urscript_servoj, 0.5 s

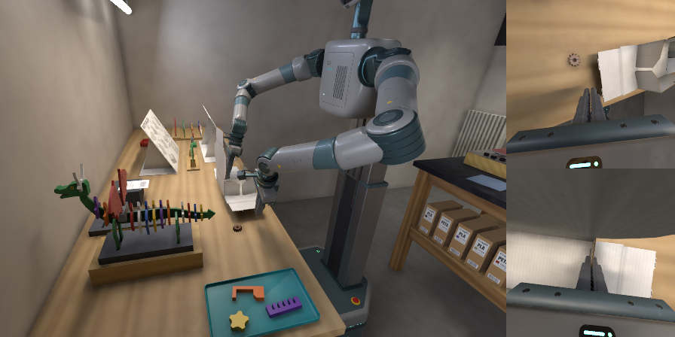R joints 62 45 -102 108 -137 57 -98, 548 -202 901, 27 12 -95, -3 -99 -14, 2. L joints 66 52 -99 106 82 -49 49, 512 213 946, -1 -38 -92, -3 -92 38, 4. Torso joints 937. Base. Camera 786 983 1478, -28 -87 -40, -96 29 4
servoj([1.0782, 0.7784, -1.7837, 1.8927, -2.3885, 0.9906, -1.7032]) # right
rq_move(250) # right
servoj([1.1443, 0.9112, -1.7326, 1.8419, 1.4300, -0.8570, 0.8612]) # left
rq_move(247) # left
set_torso([0.937])
set_base([0.000, 0.000, 0.0000])

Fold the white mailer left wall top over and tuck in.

servoj([1.0733, 0.7773, -1.7850, 1.8813, -2.3771, 0.9726, -1.7126]) # right
rq_move(255) # right
servoj([1.0993, 0.8213, -1.7349, 1.8105, 1.3353, -0.8454, 0.9565]) # left
rq_move(241) # left
set_base([0.000, 0.000, 0.0004])
